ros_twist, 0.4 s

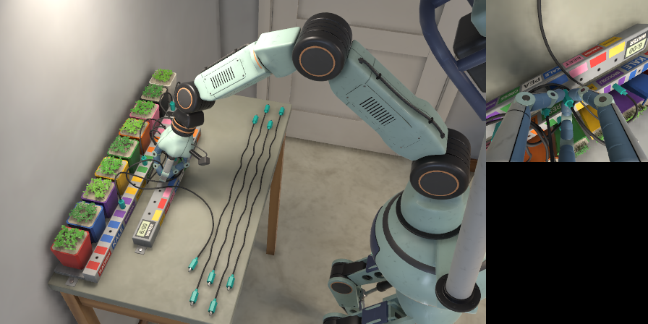R 619 20 903, 33 27 -90, 72 55 43, 7, tips 0 -12 143, 10 5 144, -9 5 144. Base. Camera 214 810 1909, 16 -65 -74, -97 -23 0

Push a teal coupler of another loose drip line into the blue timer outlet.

twist: {linear: {x: -0.001, y: -0.001, z: -0.061}, angular: {x: 0.00, y: 0.00, z: 0.00}}
gripper: {position: 0.035}
thumb: {thumb_x: 0.000, thumb_y: 0.000, thumb_z: 0.000}
index: {index_x: 0.000, index_y: 0.000, index_z: 0.000}
middle: {middle_x: 0.000, middle_y: 0.000, middle_z: 0.000}
cmd_vel: {linear: {x: 0.000, y: 0.000}, angular: {z: 0.000}}
